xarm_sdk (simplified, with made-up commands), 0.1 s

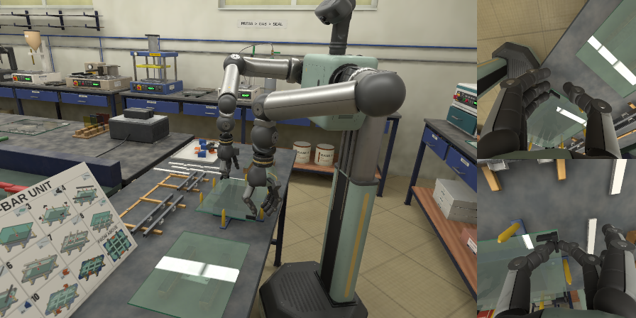R 473 -31 926, -3 -6 -100, -46 -88 7, 1, tips 0 -11 144, 23 78 145, 0 8 146, -23 84 143. L 410 376 990, -1 1 -100, 98 18 -1, 20, tips 0 20 144, 23 -18 146, 0 -18 146, -23 -19 146. Base. Camera 601 1156 1456, -14 -92 -36, -99 14 3
right.set_servo_cartesian([472.9, -31.2, 925.6, 175.9, 0.0, -27.5])
right.set_gripper_position(10)
right.move_thumb(0.0, -10.7, 144.5)
right.move_index(23.0, 78.1, 145.2)
right.move_middle(0.0, 8.5, 146.2)
right.move_ring(-23.0, 84.3, 143.0)
left.set_servo_cartesian([409.6, 376.3, 989.7, -179.6, -0.4, 100.4])
left.set_gripper_position(136)
left.move_thumb(0.0, 19.9, 144.4)
left.move_index(23.0, -18.1, 146.5)
left.move_middle(0.0, -17.9, 146.3)
left.move_ring(-23.0, -18.6, 146.3)
base.move(0.0, 0.0, 0.0)

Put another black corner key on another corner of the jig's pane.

right.set_servo_cartesian([473.1, -31.3, 925.8, 176.0, 0.0, -27.5])
right.set_gripper_position(0)
right.move_thumb(0.0, -9.2, 144.0)
right.move_index(23.0, 77.7, 145.4)
right.move_middle(0.0, 5.0, 145.2)
right.move_ring(-23.0, 85.8, 142.5)
left.set_servo_cartesian([409.6, 376.1, 989.8, -179.6, -0.5, 100.4])
left.set_gripper_position(135)
left.move_thumb(0.0, 20.0, 144.3)
left.move_index(23.0, -18.2, 146.4)
left.move_middle(0.0, -17.7, 146.3)
left.move_ring(-23.0, -18.1, 146.2)
